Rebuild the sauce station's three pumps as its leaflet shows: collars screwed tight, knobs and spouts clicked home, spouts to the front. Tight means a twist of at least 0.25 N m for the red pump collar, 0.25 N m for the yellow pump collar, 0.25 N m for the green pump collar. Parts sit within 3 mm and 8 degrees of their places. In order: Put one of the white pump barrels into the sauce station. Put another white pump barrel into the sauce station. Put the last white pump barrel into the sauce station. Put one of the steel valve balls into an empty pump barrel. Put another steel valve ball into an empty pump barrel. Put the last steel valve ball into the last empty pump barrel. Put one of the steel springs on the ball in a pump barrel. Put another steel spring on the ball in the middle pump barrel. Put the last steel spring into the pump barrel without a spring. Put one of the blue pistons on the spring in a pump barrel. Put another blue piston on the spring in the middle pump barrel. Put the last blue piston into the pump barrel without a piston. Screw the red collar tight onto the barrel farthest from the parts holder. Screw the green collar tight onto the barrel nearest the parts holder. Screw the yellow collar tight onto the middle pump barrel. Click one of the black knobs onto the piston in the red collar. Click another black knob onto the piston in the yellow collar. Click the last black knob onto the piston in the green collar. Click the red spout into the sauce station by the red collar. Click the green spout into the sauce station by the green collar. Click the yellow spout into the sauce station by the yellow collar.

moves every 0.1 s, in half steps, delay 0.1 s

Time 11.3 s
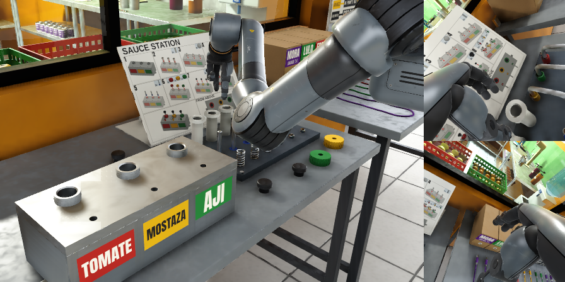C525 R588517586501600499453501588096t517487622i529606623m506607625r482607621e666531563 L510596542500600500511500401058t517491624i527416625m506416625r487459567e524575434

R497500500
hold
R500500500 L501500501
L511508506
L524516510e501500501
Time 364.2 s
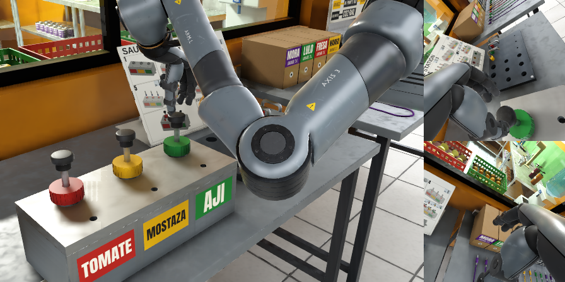C525 R588517586501600500453501588096t517487622i529606623m506607625r482607621e665531563 L484573459500600500460500408044t517483624i526423625m506423625r487460566e518562373

L536486600500494500500
L539496603500494500500
L539498603501494499500e475508574
L539500603503494500500e481510576
L540502604503494500500e483506579
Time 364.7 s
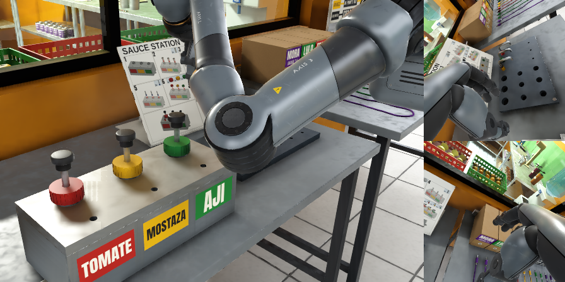C525 R588517586501600500453501588096t517487622i529606623m506607625r482607621e665531563 L494569484500600499465499406044t517483624i526423625m506423625r487460566e509561389

L542504603501494501500
L543508602501494501500
L544514600503494500500
L546518599503494500500
L547524597503494500500
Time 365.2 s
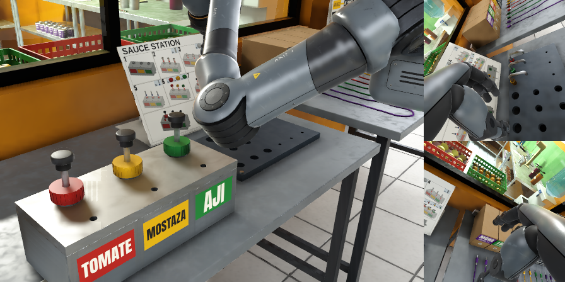C525 R588517586501600500453501588096t517487622i529606623m506607625r482607621e665531563 L505570512500600499470499405044t517483624i526423625m506423625r487460566e506561411

L550528595503494500500
L551534593501494501500
L553538589501494501500
L554544587503494500500
L554548585503494500500
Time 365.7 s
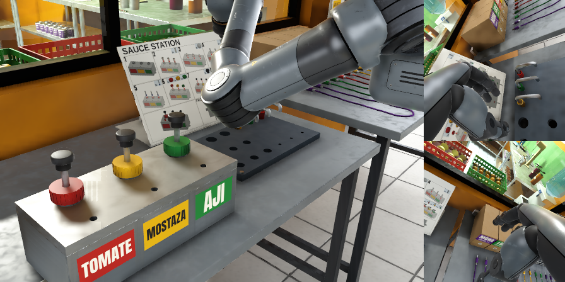C525 R588517586501600500453501588096t517487622i529606623m506607625r482607621e665531563 L519578537500600499475499403044t517483624i526423625m506423625r487460566e510561432

L556552580501494501500
L557556579500494500500e534496559
L558556577501494499500e521476558
L557556576503494500500e523470556
L553556575503494500500e541482561
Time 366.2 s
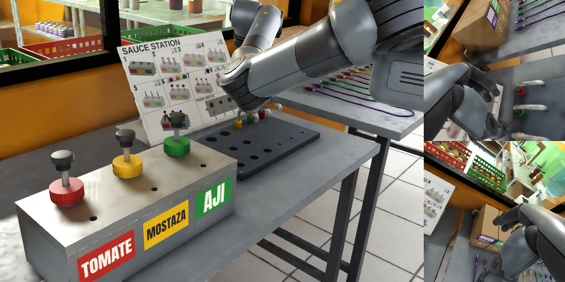C525 R588517586501600500453501588096t517487622i529606623m506607625r482607621e665531563 L534592559500600498480498402044t517483624i526423625m506423625r487460566e518559449

L551554570503494500500e558492561
L541542555e551494548
L528528537e531488531
L514516517501498501500e513492515
hold
